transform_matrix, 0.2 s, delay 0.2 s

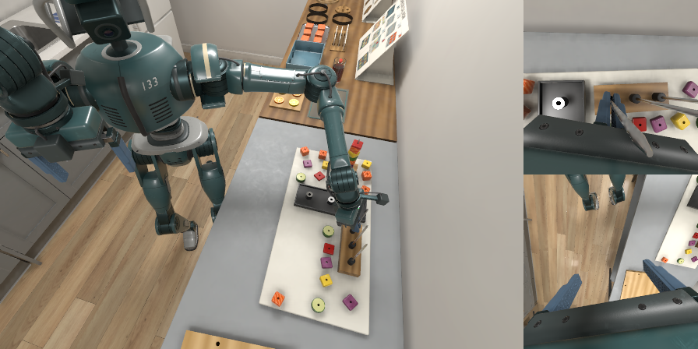R 417 -2 1292, 0 0 -100, 0 100 0, 110. L 478 581 933, 27 33 -90, 77 -64 0, 5. Base. Camera 742 250 1659, -57 9 -81, 18 98 -1
right matrix: -1.000 0.000 0.000 0.417 0.000 1.000 0.000 -0.002 0.000 0.000 -1.000 1.292; gripper: 0.110
left matrix: 0.582 0.767 0.271 0.478 0.693 -0.642 0.329 0.581 0.426 -0.003 -0.905 0.933; gripper: 0.005
base: 0.000 0.000 0.000

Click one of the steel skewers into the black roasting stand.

left matrix: 0.582 0.767 0.271 0.478 0.693 -0.641 0.329 0.581 0.426 -0.004 -0.905 0.944; gripper: 0.000
